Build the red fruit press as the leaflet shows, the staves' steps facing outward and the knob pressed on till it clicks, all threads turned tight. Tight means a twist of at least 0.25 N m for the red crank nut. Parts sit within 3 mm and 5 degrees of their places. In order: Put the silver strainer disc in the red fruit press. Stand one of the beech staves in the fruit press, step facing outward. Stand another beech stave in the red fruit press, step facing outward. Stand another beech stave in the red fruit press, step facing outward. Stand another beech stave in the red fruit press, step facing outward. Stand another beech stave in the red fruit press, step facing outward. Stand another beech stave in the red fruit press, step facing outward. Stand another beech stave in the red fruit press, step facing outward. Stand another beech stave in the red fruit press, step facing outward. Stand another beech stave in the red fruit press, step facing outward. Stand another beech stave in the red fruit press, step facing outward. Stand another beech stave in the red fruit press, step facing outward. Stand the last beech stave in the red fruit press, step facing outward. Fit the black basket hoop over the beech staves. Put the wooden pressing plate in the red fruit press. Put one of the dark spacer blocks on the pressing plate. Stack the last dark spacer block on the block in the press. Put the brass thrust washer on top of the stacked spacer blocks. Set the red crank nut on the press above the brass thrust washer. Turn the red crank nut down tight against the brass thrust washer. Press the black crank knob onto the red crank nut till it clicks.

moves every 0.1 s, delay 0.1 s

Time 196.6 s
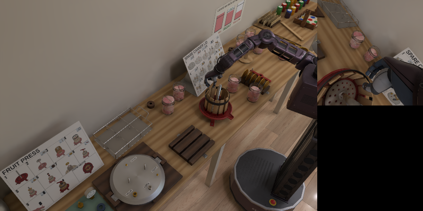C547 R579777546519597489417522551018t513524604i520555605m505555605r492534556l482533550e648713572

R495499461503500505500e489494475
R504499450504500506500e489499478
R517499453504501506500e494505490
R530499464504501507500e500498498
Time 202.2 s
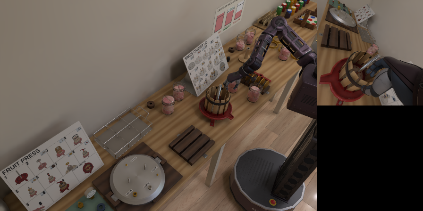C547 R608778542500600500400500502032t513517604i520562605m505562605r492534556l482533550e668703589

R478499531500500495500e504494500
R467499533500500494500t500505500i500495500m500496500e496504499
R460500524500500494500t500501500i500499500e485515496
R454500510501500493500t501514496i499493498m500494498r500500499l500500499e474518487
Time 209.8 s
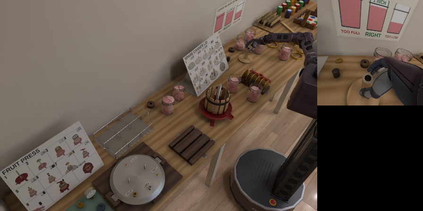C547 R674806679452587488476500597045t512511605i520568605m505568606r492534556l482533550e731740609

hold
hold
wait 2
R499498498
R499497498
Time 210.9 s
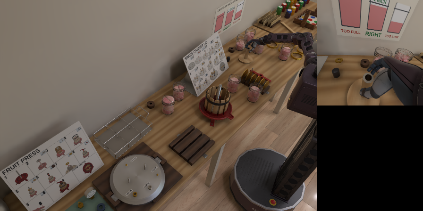C547 R674806679452587488476500597045t512511605i520568605m505568606r492534556l482533550e731741609

Rt500506500i500495500m500495500
Rt500505500i500495500m500495500
Rt500505500i500495500m500494500
Rt500505500i500496500m500494500
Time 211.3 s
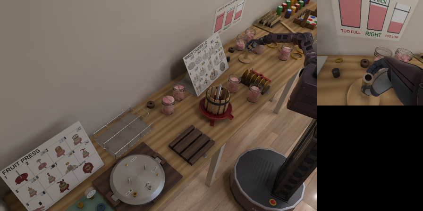C547 R674806679452587488476500597031t512518605i520562605m505562606r492534556l482533550e731741609

Rt500503500i500496501m500494500
Rt500500499i500496500m500494499
Ri500494500m500499499
Ri500493499m500500499
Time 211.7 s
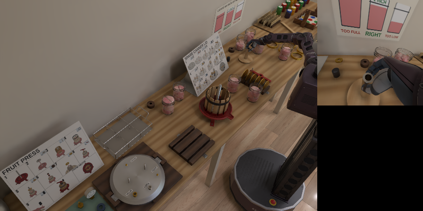C547 R674806679452587488476500597024t512520605i520557606m505557606r492534556l482533550e731741609

Rt501504499i500499499m500497499r500500499
Rt501510499i499498499m500494499r500500498l500500498
R500497498t501511498i499498499r500500497
R500491498t501511498i499496499m500495498l501500498
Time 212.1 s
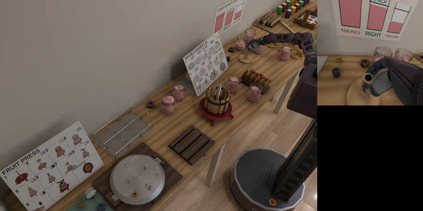C547 R674806679452587488476500597022t512520604i520555605m505556606r492534555l482533549e731741609

R499484498t501511498i499495499m500494498r500500498l501501498
R499477498t502512497i499494498m500493497r500500498
R500475498t502514496i499493498r500500498l500500498
R501483498t501511497m500494498r500500498l500500498
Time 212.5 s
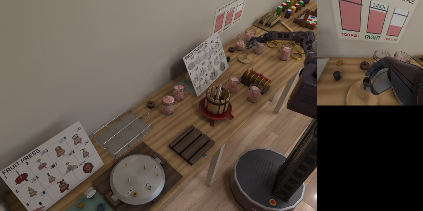C547 R673801679452587488476500597016t513525604i520552605m505554605r492534552l483534547e733738608

R500494498t500506498i500497499m500496499r500500498
Rt499494503i501501502m500500502r500500504l500499504
Rt499494504i501501502m500499503r500500505
Rt499496503i500500502m500499502
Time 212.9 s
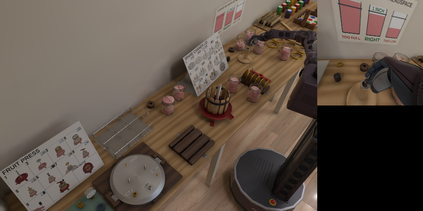C547 R674798679452587488476500597004t513532603i520549605m505548604r492533553l482533548e734737608

Rt500502501i500496500m500496500
Rt500505500i500495500m500495500
Rt500502500i500497500m500499500
Rt500485500i500516500m500518500
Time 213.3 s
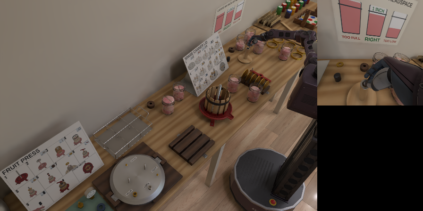C547 R674798679452587488476500597000t513532604i520545606m505544605r492534555l482533550e734737608

Rt500477500i501523500m500525500
Ri500520500
hold
hold
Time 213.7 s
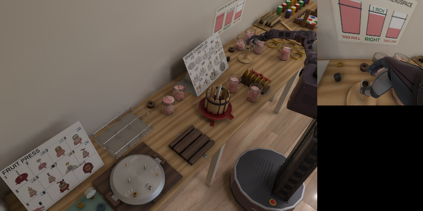C547 R674798679452587488476500597042t513512605i520567606m505567605r492534555l482533550e734737608

hold
hold
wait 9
R498508498
R497521497
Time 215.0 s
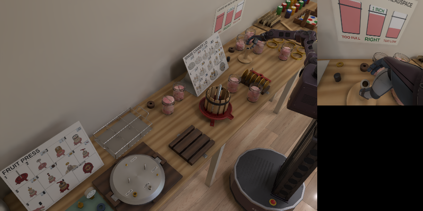C547 R674798679452587488476500597046t513510604i520568606m505569605r492534555l482533550e734737608

R497525497
R498519497
R500509498
R500503498
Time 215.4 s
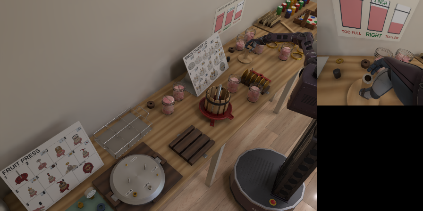C547 R673806679451587488476500597046t513510604i520568606m505569605r492534555l482533550e731740609

hold
hold
Rt500506500i500495500m500495500
hold
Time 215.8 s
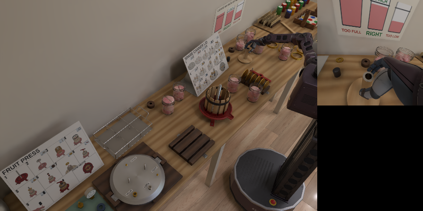C547 R673807679451587488476500597046t513510604i520568606m505569605r492534555l482533550e731741609

Rt500506500i500494499m500495500
Rt500504500i500493499m500495500
Rt500504500i500494500m500495500
Rt500504500i500496500m500495500
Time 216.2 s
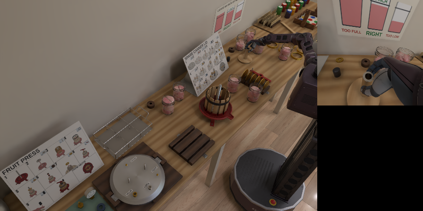C547 R673807679452587488476500597031t513517604i520560605m505561605r492534555l482533550e731741609

Rt500504500i500495500m500495500
Rt500504500i500495500m500495500
Rt500504500i499500500m500499500
Rt500505499i499497499m500497499
Rt501514496i499492498m500493497r500500498l500500498
Rt502522493i499487496m499488495l501500498
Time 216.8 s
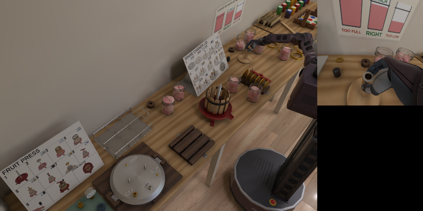C547 R673807679452587488476500597022t513522604i520556605m505557606r492534555l482533550e731741609

R500497498t502522492i498487496m499488495r500500497l501500498e499498501
R500490498t502523492i498487496m499487495l501500498e501493501
R499482498r500500498
R500476498r500500498l500500498
R500475498r500500498l500500498
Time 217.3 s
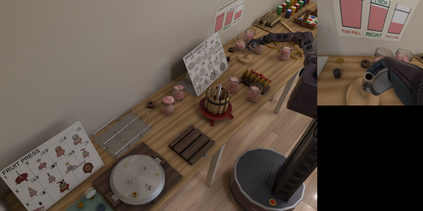C547 R673805679452587488476500597020t513522604i520555605m504555605r492533552l483533547e731739609

R500483498
Rm501489496r500500498l500501498
R500498498
hold
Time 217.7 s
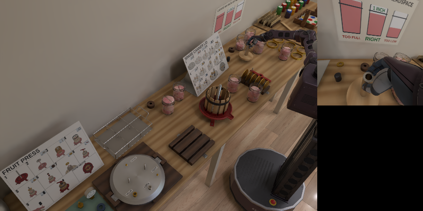C547 R673798679452587488476500597020t512522604i521554605m505555605r492533550l482533545e734736608

R500497497r499501499l500501499
R492490484500498500500
R480481464500496500500
R472474450500495500500
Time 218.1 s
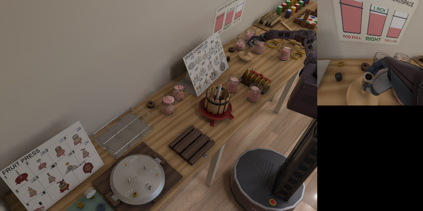C547 R672798677452587487475500597020t512522604i521554605m506556605r491534548l482534543e735735608

R469472445500494500500t504524491i497488496m499488495r500501499l500501499
R470472446500494500500
R469473446500494500500
R469472446500494500500
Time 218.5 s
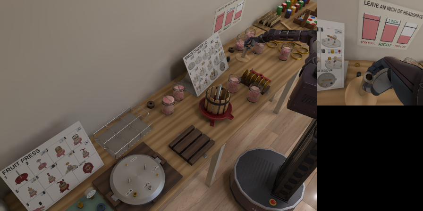C547 R660787657453587484468500595020t512522604i520555605m505556605r491535547l482535543e743734605

R469473445500494499500
R469473446500494499500
R469473445500494500500
R469473446500494500500
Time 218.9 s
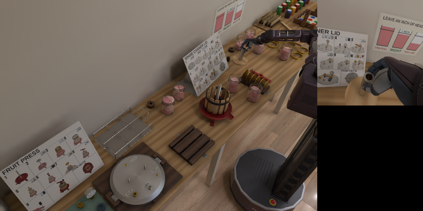C547 R647777635455588481460500592020t513522604i520555605m505555605r491535547l482535542e742733605

R469473446500494500500
R469473447500494499500
R469474447500494499500e465478506
R470473447500494500500e463476504
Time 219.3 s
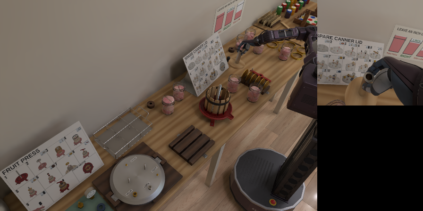C547 R635766614457588478453499588020t513522604i520555605m505555605r491535547l482535542e732727608

R470473447500494500500e460473501
R470474446500494500500
R469473446500494500500e455470494
R470473446500494500500e453468488
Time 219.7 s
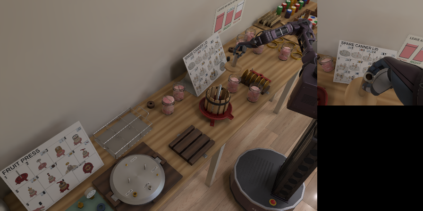C547 R622756592460588475446499584020t513522604i520555605m505555605r491535547l482535542e715716609

R470473447500494499500e454469484
R470473447500494499500e454472480
R470472447500494500500e455473476
R470473446500494500500e457475473
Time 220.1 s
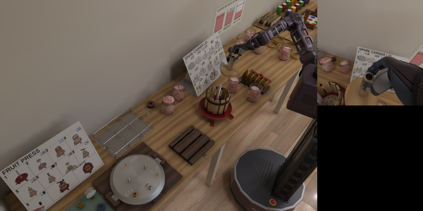C547 R609746571463589472440500580020t513522604i520555605m505555605r491535547l482535542e695704603

R471473447500494500500e459477469
R471475447500495500500e461480467
R472479449500495501500e464485466
R479496462500496501500e472495476
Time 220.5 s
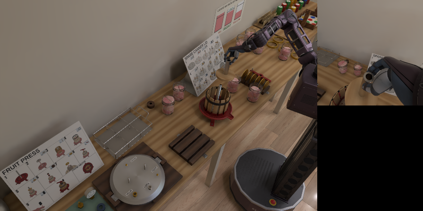C547 R597735549466589469433500575020t513522604i520555605m505555605r491535547l482535542e678694591

R489518480e482506490
R498524495500499500500e491510500
R501514500e497506502
hold
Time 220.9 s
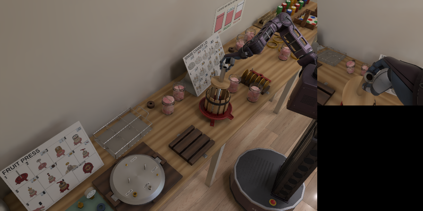C547 R591740539467589468431500572020t513523604i520555605m505555605r491535547l482535542e669695585

hold
hold
hold
hold
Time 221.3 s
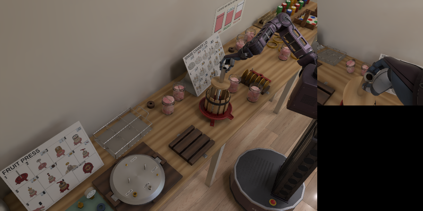C547 R591740539467589468430500572020t513522604i520555605m505555605r491535547l482535542e669695585

R502499500
hold
hold
R501499499
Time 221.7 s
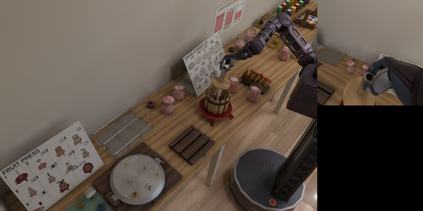C547 R591740540467589468430500572020t513522604i520555605m505555605r491535547l482535542e669695585

hold
R501499498
R501500498
R501504498503500499500
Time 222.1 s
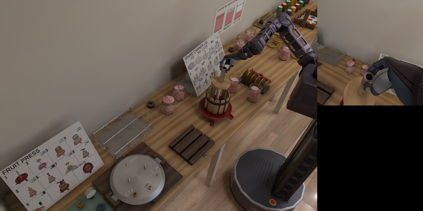C547 R591741540467589468430500572020t513522604i520555605m505555605r491535547l482535542e669695585

R501509498505500499500
R500512498
R500516499
R501528499
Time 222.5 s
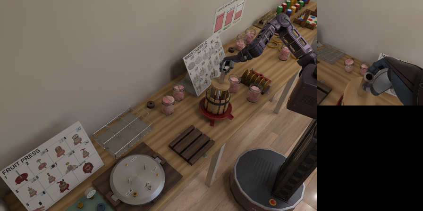C547 R591743539468591472430498572020t513522604i520555605m505555605r491535547l482535542e667696584

R501541499e489519503
R500548498e486523502
R500548498e486526502
R501548499e486530501
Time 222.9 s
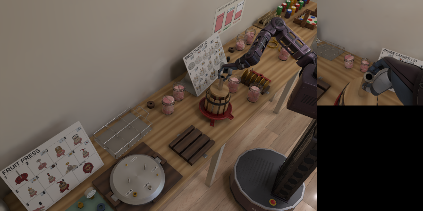C547 R591759540468591472430498572020t513522604i520555605m505555605r491535547l482535542e663703585

R502548499e487531500
R501547499t502523492i498486495m500489496r500501500e488532500
R501543498e489530498
R501531499
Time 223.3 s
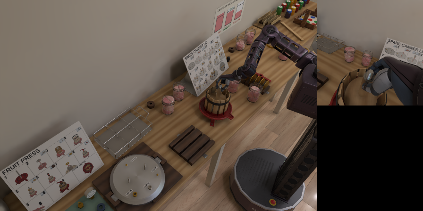C547 R591777540468591472430498572020t513522604i520555605m505555605r491535547l482535542e658716586

R501518499
R501506499
hold
R501500499
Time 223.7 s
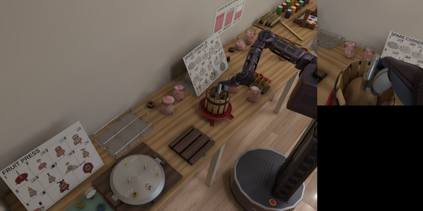C547 R591789539468590472430498572020t513522604i520555605m505555605r492536547l482535542e656722586

hold
Rt503522492i498487495m500490496
R500501499t501511497i499494498m500495498
Rt499500500i500501500m500501500
Rt499498500i500502500m500503500
